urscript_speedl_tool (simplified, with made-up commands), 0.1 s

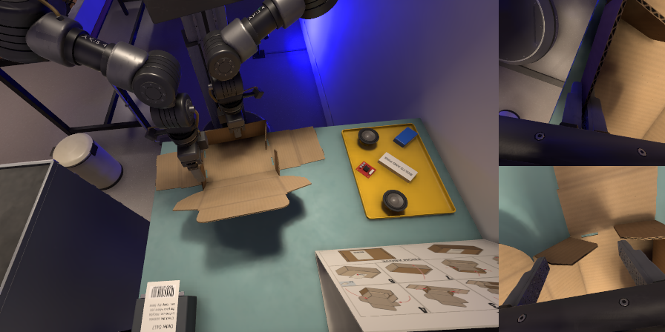R -195 586 345, 1 100 -5, -17 5 98, 90. L -95 631 482, 0 100 0, 22 0 -98, 3. Base. Camera 1522, -8 87 49, 100 9 0

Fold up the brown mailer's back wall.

right: speedl(in_tool([0.000, 0.068, -0.018, -0.13, 0.00, 0.01]), a=5)
right: rq_move(50)
left: speedl(in_tool([0.000, 0.000, 0.000, 0.00, 0.00, 0.00]), a=5)
left: rq_move(254)
set_base([0.000, 0.000, 0.00])
